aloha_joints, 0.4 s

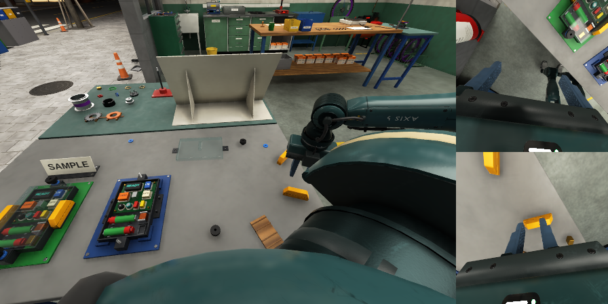R joints 66 114 -79 139 -93 75 82, 222 -409 83, 1 -1 -100, -82 -57 0, 29. L joints -24 119 26 97 116 -86 19, 421 416 237, 0 0 -100, 0 -100 0, 110. Torso joints 396. Base. Head -37 44. Camera 95 -49 478, 58 -43 -69, -60 -80 0
[-0.421, 2.082, 0.451, 1.693, 2.030, -1.496, 0.325, 1.00, 1.153, 1.987, -1.386, 2.435, -1.624, 1.313, 1.436, 0.26, 0.396, 0.000, 0.000, 0.000, -0.640, 0.768]

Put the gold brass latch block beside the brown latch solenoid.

[-0.424, 2.082, 0.450, 1.695, 2.027, -1.491, 0.326, 1.00, 1.164, 2.240, -1.492, 2.434, -1.599, 1.216, 1.228, 0.26, 0.398, 0.000, 0.000, 0.000, -0.640, 0.768]
